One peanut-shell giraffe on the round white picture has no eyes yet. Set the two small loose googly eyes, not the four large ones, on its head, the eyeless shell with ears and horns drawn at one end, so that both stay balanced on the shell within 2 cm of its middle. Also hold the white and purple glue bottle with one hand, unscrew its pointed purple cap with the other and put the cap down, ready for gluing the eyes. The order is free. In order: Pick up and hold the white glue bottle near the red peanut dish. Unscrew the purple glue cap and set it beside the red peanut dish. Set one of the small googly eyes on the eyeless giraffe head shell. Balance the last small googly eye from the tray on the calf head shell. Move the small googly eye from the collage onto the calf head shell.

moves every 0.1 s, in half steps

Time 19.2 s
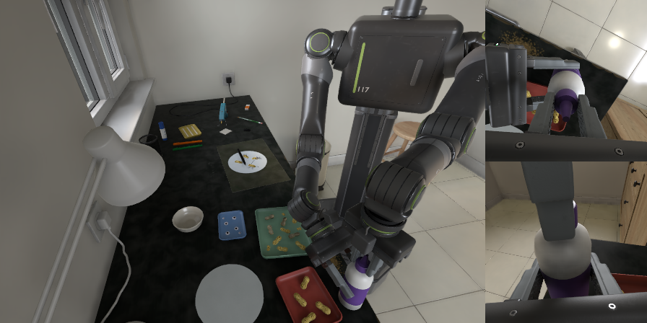C535 R556642321546539420413500450052e551620436 L554624324499600500560501420028e608575375

L506496505500394498500
L504498504498394500500
L506498505500396500500
L506498505500396500500
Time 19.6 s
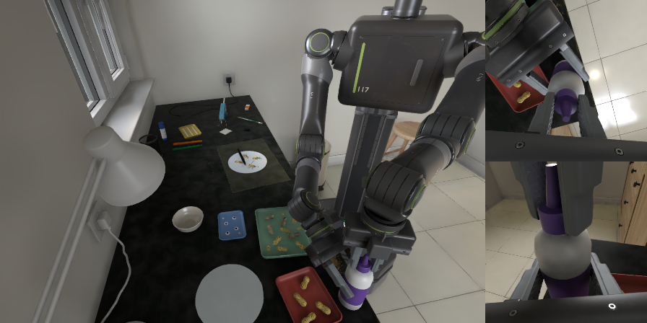C535 R556642321546539420413500450052e551620436 L555623324499600500599501487028e608575375

L506498505500396498500
L504498504500396500500
L504498504500396500500
L506498505500394500500
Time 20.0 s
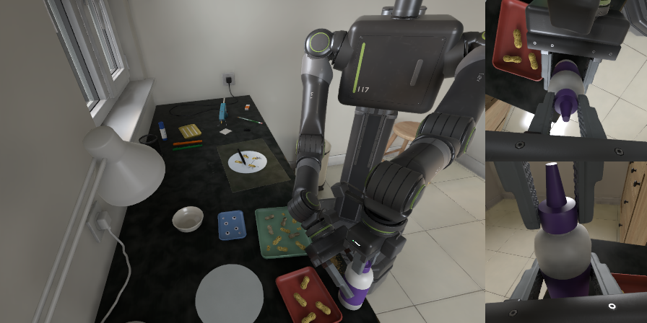C535 R556642321546539420413500450052e551620436 L554623324500600500578500562028e608575375

L506496505500394500500
L506498505500396500500
L504498504500396500500
L504498504500398500500
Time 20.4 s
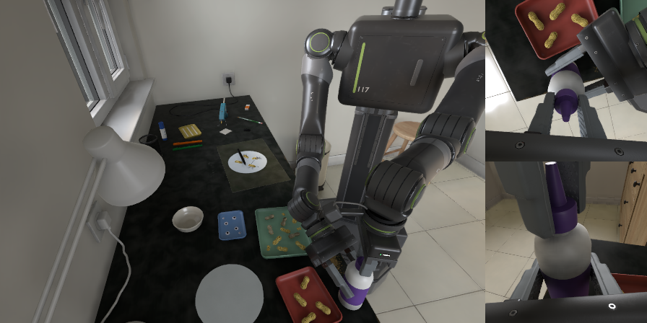C535 R556642321546539420413500451052e551620436 L555623324500600500519500598028e608575375

L504498504500408500500
L504498504500420500500
L504498504500438500500
L506496505500456500500
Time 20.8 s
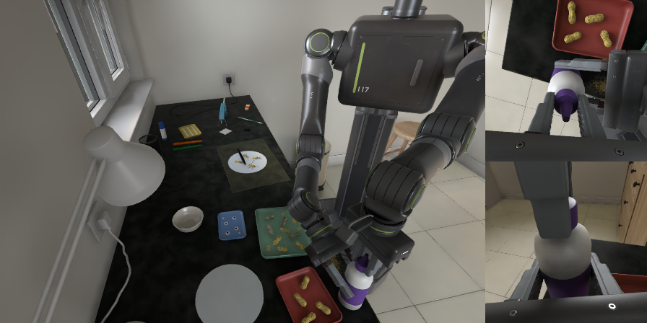C535 R556641321546539420413500451052e551620436 L555623324500600500456500590028e608574375

L506498505500478500500
L504498504498494500500
hold
L504498504500500500500
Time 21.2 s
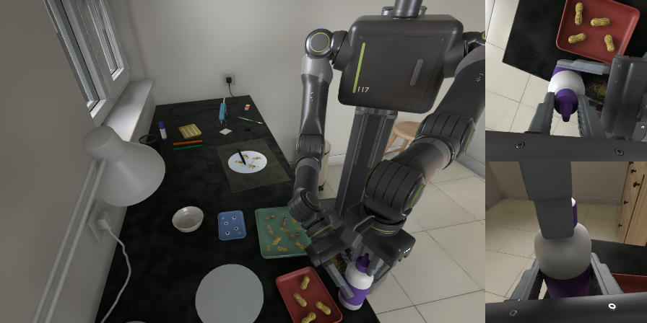C535 R556641321546539420413500451052e551620436 L555623324500600500451500587028e608575375

hold
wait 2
L504494504
L504490504
L504486504
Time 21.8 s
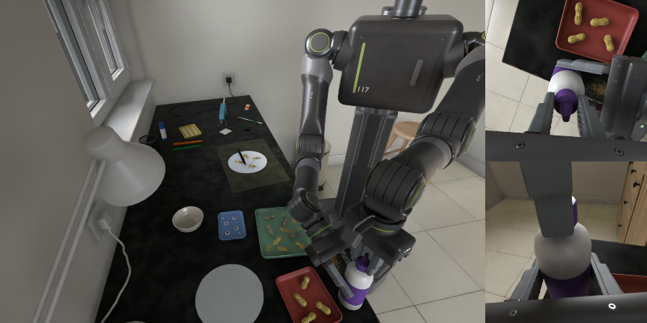C535 R556641321546539420413500451052e551620436 L554623324500600500451500587028e608574375

L506486505
L506488505
L504492502
L504494502
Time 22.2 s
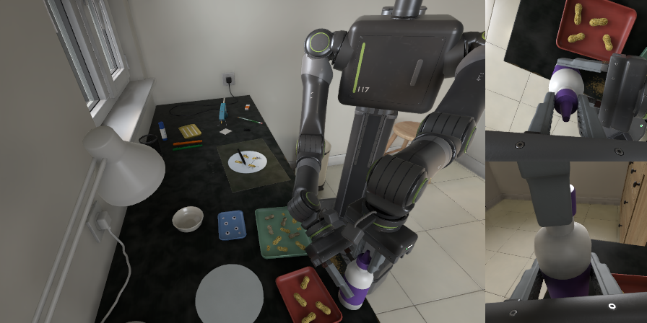C535 R556641321546539420413500451052e551620436 L555621324500600500451500587028e608574374

hold
hold
L504484504
R502494502 L504468504
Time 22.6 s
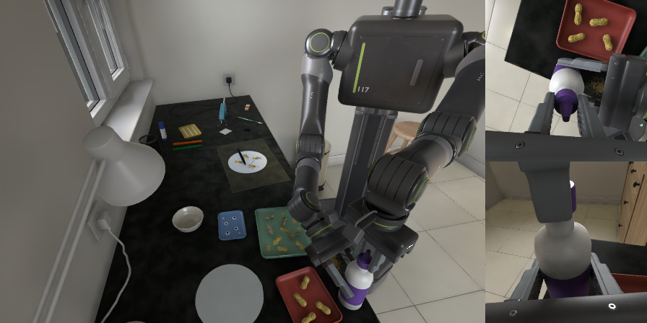C535 R556641321546539420413500451052e551620436 L555619324500600500451500587028e608574374

R495482506 L504452504
R489468511 L504444504
R470452519498502502500 L504452504
R451440527498508500500 L504464504
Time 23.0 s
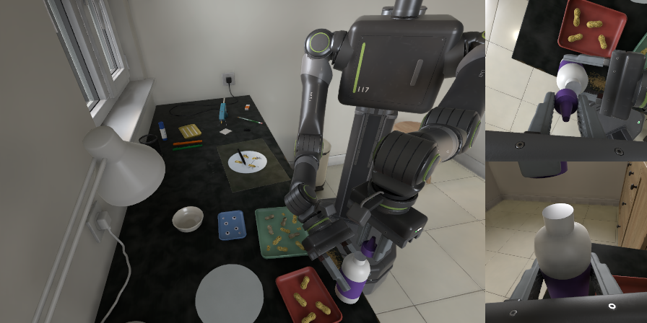C535 R552635323545539420413500451052e549621438 L555609324500600500451500587028e608570373

R428452539500518500500 L503484506
R411474548500526500500 L503500506500502500500
R405486549498530500500 L501510506
R403488551498532500500 L501516506500504502500
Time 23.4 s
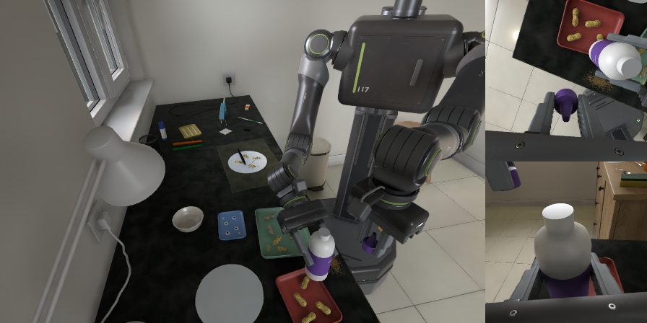C535 R534629333530539413405500468052e541625448 L554608324500600500451500587028e608570373

R403488551500532500500 L503522508498504502500
R403488551500530500500 L503526508498504502500
R403490551500530500500 L503532510498506502500
R402490553500532500500 L503538510498508502500
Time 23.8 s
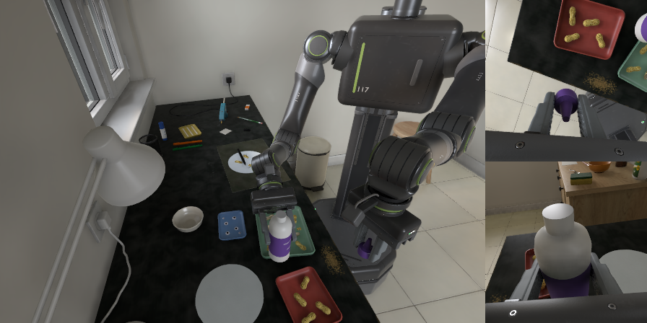C535 R511627344509539408400500491052e532626460 L554614326499600499455501589028e608575375

R404488553498532500500 L501540510498510502500
R404488553498530502500 L501540510500510502500
R404488553500530502500 L503542512500508502500
R402488553500532500500 L503544512498508502500
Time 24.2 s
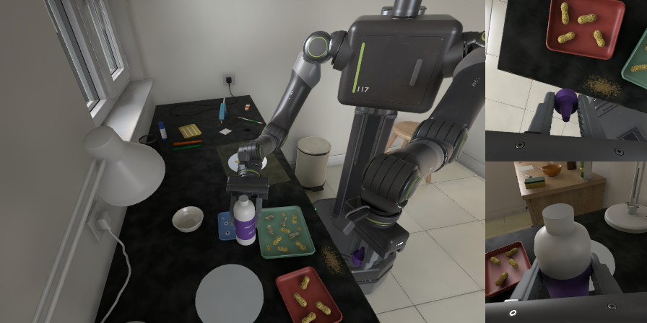C535 R489625356487539409401500514052e521625472 L554624328498600498461501592028e609581378

R402488553500532500500 L501544510498508502500
R404488555500532500500 L501542510498508502500
R404488555500532502500 L501542512498508504500
R404492557500532502500 L501542512498508504500
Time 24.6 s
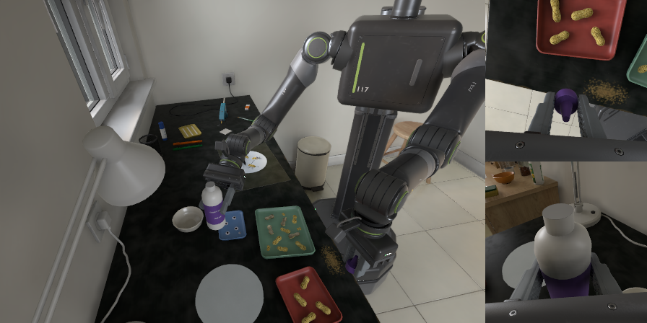C535 R467623368465539415407500538052e512620481 L553634330496600497467502594028e610587381

R404494557500532500500 L503538510498508502500
R402496557500532500500 L503538508498508502500
R404500557500532500500 L501534506500506502500
R406502557500532500500 L503530506500504502500
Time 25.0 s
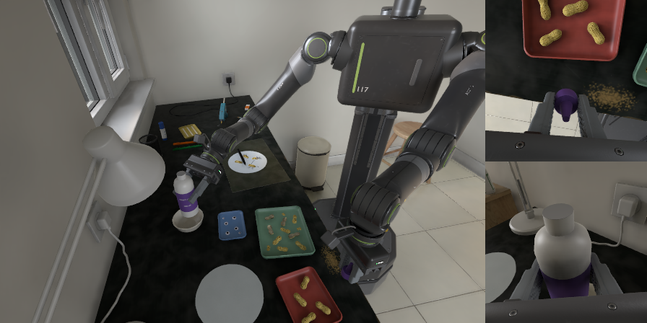C535 R448622379448539424417500557052e504614488 L553642331495600496472502596028e610590383

R406506559500532500500 L504526504
R404508559500532502500 L503526506
R406512559500530502500 L502524504
R408514559500530500500 L504526502
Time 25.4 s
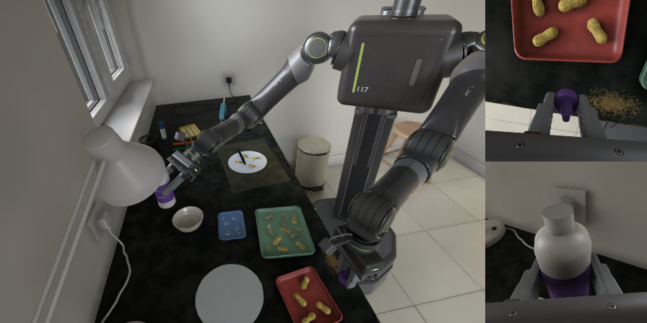C535 R423625393430539440435501576052e499609490 L552650332494600496473502596028e610591384

R408514559502532500500 L504522502
R414516556502530500500 L506518503
R436530542500522500500 L506512503
R461544526500514500500 L506508503
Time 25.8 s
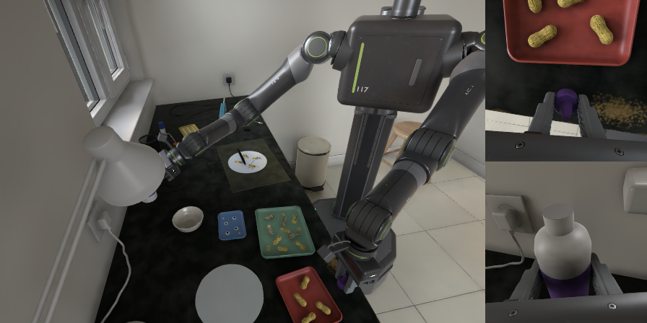C535 R405630405419539456452500588052e495606487 L552654331494600496473502596028e610590383

R487550513500508500500 L504506502
R500544504 L506506505
R506532501 L506504505
R504518500502500500524 L506502505500502500511
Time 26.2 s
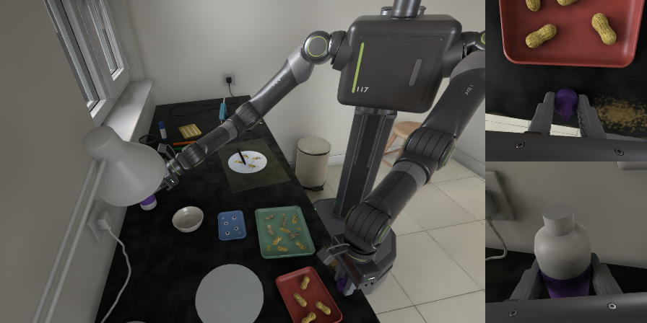C535 R402640406418539459455500589052e498608482 L552657331494600496473502596028e610589383

R504506500
hold
R504496502
hold
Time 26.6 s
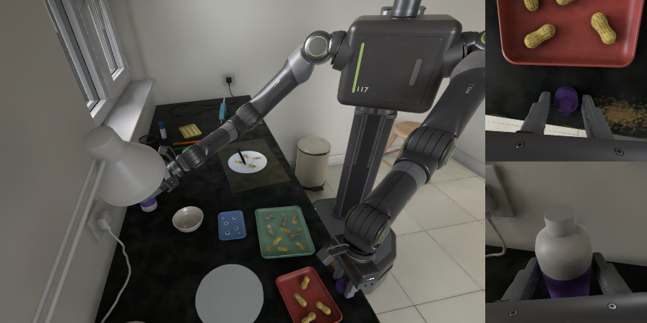C535 R402641406418539459455500589072e498608482 L552657331494600496474502596039e610588382

hold
hold
hold
hold
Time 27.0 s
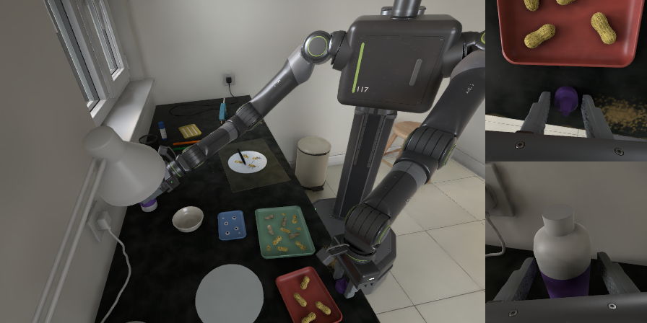C535 R402642406418539459455500589076e498608482 L552657331494600496474502596039e609588382

R515490508 L506484503
R529482513500500500495 L506470503
R546472521 L506456505
R562466522502496496500 L510446505
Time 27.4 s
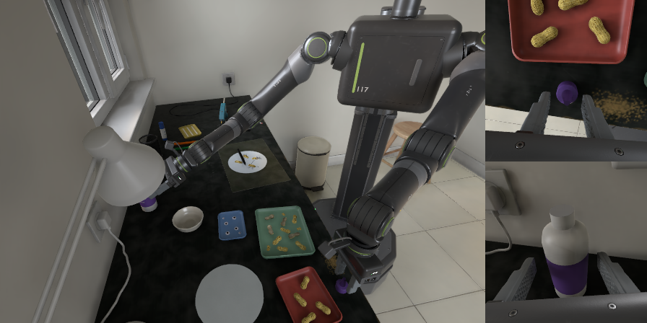C535 R410638409418540459455500589076e499610489 L553650331494600496474502596039e610590383

R566472508509490489500 L526442502
R561482490516484483500 L544446498
R557490475520480480495 L559456494
R553492471522478478500 L565464492
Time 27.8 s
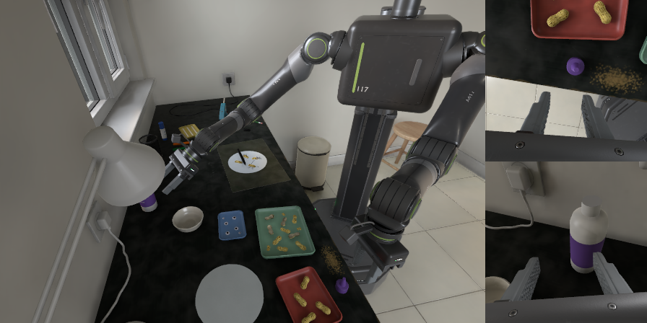C535 R423634406430555455444496583066e498608495 L563639330494600496474502596039e615597385

R551492473520478478495 L551474495
R551494475520480478500 L532482499
R551492475520480480495 L516490502
R551492475520480480500
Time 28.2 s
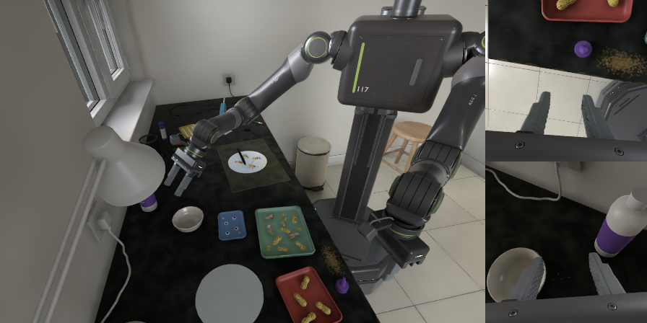C535 R434633400447572456431494572056e496606491 L568636330494600496474502597039e619601384

R553492475520480478495
R553492475520478478500
R553494475520478480495
R555496475520478482500
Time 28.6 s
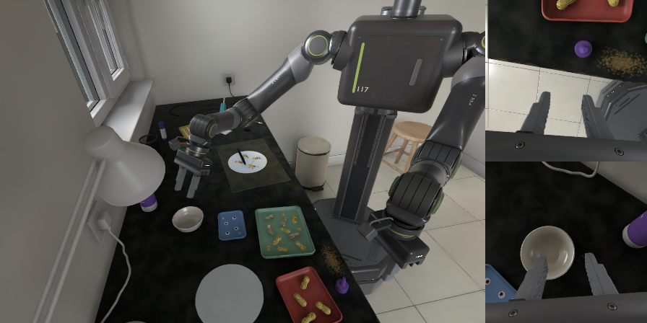C535 R445633395467586461419496558046e494604481 L568636330494600496474502596039e619601384

R559498474520478482495
R559502474522476484500
R561506472521474488495
R563510470521474490500
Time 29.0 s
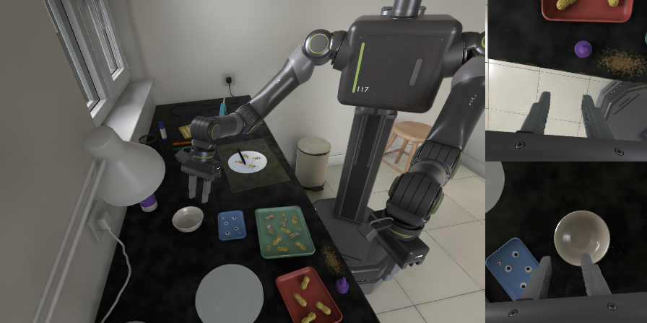C535 R458634388484594471409497541036e496604469 L568636330494600496474502596039e619601384

R563514470521472492495
R563518470521472494500
R565520468521472494495
R565522468518470496500
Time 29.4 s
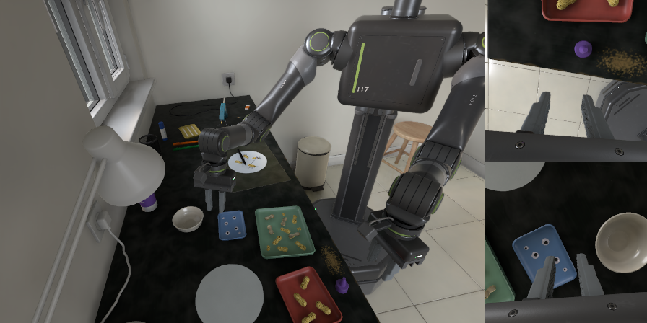C535 R472639381494599484402497519026e504606455 L568636330494600496474502596039e619601384

R563522468518470496495
R563522470518472496500
R559524472518474498500
R550528477516476498500
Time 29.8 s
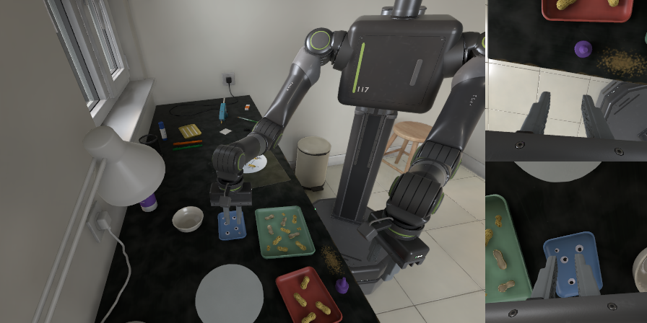C535 R485645374499600497400499498021e513607442 L568636330494600496474502596039e619601384

R534530485508486499500
R515528495502494500500
R504516502
R502504502
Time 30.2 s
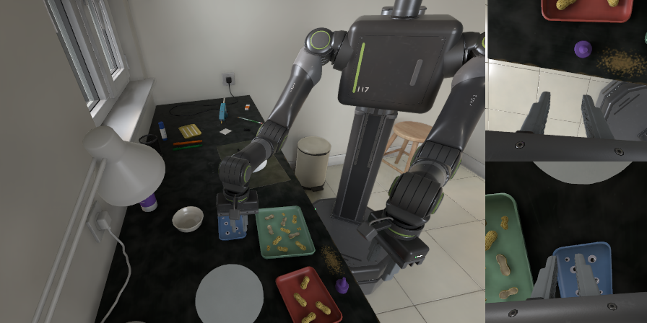C535 R487650372500600500400500493021e517608439 L568636330494600496474502596039e619601385

hold
L504498500
hold
hold
L502498500
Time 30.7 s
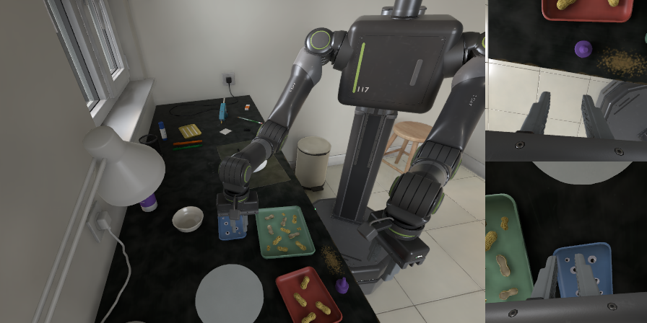C535 R487650372500600500400500493021e517608439 L568636330494600496474502596039e619601384

hold
L502498500
hold
hold
R501506506500500500495
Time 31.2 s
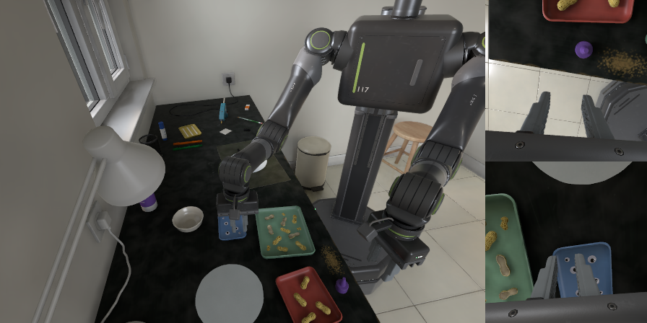C535 R487650372500600500400500493021e517608439 L568636330494600496474502596039e619601384

R501514508
R501518508
R501518508
R501518506
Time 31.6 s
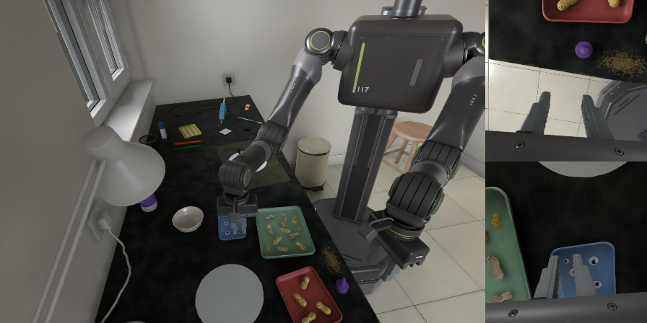C535 R487654374500600500400500493016e518609440 L568636330494600496474502596039e619601384

R502514502500500500495
R502506500
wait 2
R504498502
R504500502500502500500
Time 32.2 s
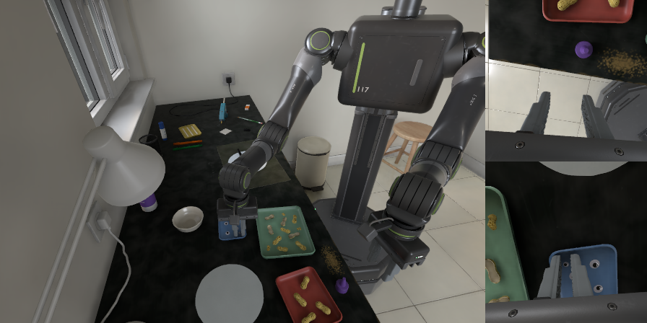C535 R487656374500600500400500493011e518610440 L568636330494600496474502596039e619601384

R504502502
R504502502
R502502502
R502502502
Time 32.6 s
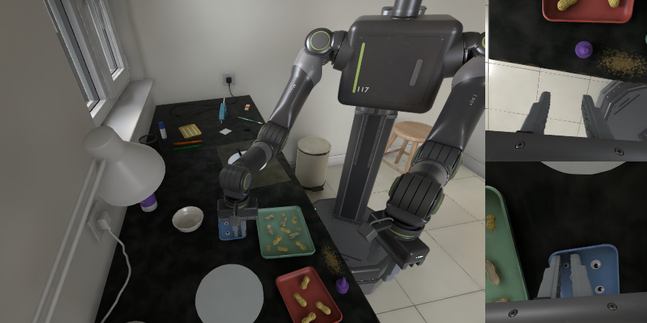C535 R487657374500600500400500494011e518610441 L568636330494600496474502596039e619601384

R502502502
R504502502
R504504502
R502506502
R502498502
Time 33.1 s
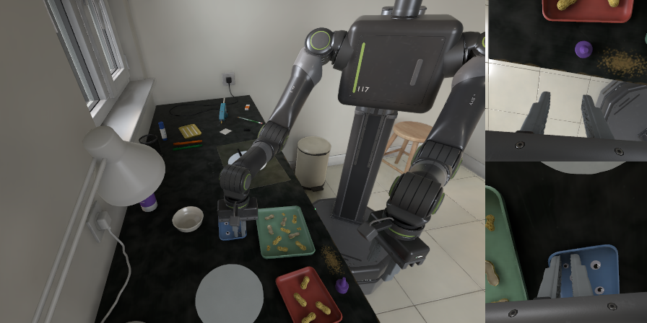C535 R487657374500600500400500494011e518610440 L568636330494600496474502596039e619601384

hold
R502498500
hold
hold
hold
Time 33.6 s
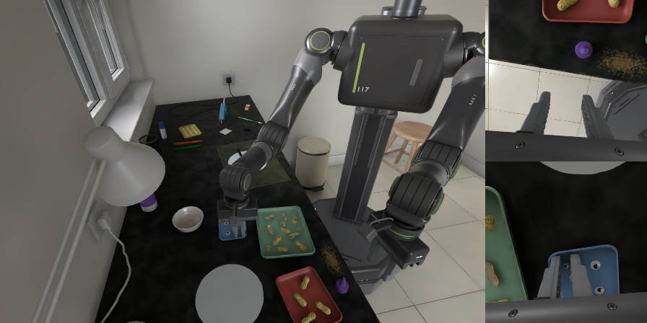C535 R487657374500600500400500494011e518610440 L568636330494600496474502596039e619601384

hold
R504500502500500500496
hold
hold
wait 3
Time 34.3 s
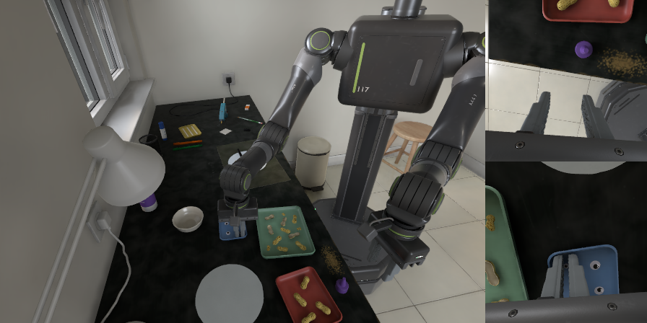C535 R487657374500600500400500494006e518610441 L568636330494600496474502596039e619601384

R501488506
R503472512
R503450526500498502500
R506442545498492504500
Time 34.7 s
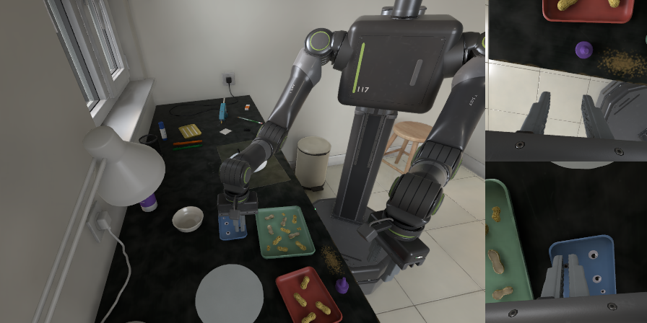C535 R487652377499600500400499493006e517611443 L568636329494600496474502596039e619601384

R506460561495482508500
R505482573493472513500
R505494577491468515500
R505498575491468513500
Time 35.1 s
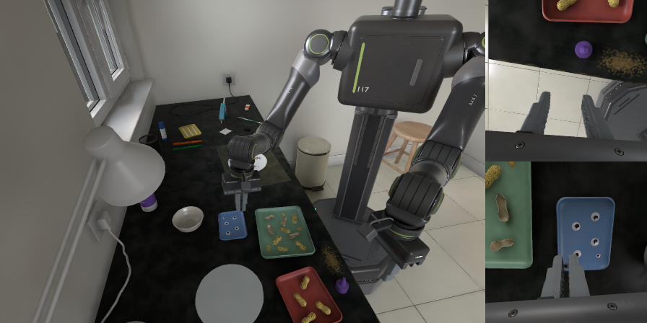C535 R488646392491599493404490475006e516619460 L568636330494600496474502596039e619601384

R505500575493468513500
R505500575493466513500
R506498579495466514500
R506498581499466512500
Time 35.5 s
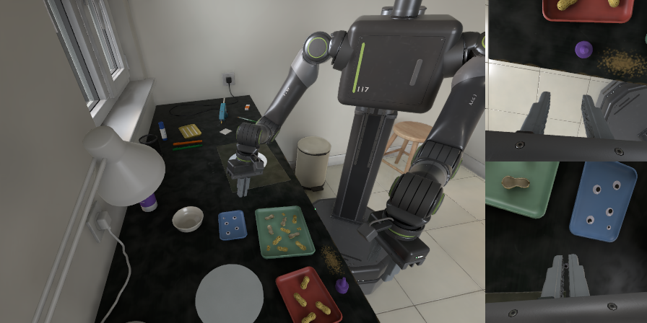C535 R489646409484597484415478452006e515622482 L568636330494600496474502596039e619601384

R508498583505466511500
R508498585509466509500
R508500585511466509500
R508500585511466507500
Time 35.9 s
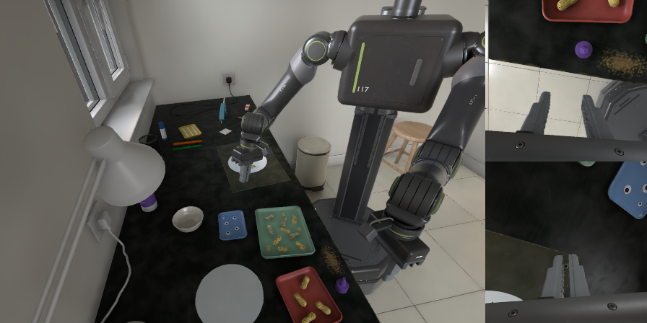C535 R490646428480597485433476430006e513619503 L568636330494600496474502596039e619600384

R508498585510466505500
R508498587510466503500
R510500585512466499500
R512500584513466493500
